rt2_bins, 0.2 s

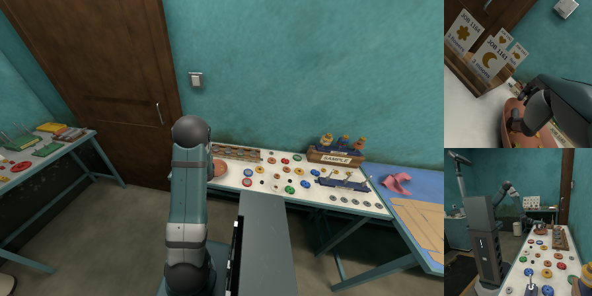R 160 -550 821, 7 -45 -89, 14 -88 45, 11, tips 17 29 106, 18 66 108, 7 43 74. Base. Head -79 39. Camera -44 90 1497, 14 -76 -63, -98 -19 0

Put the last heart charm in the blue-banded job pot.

0 124 124 128 128 128 126 225 128 128 128 128 128 127 128 128 128 128 128 128 128 128
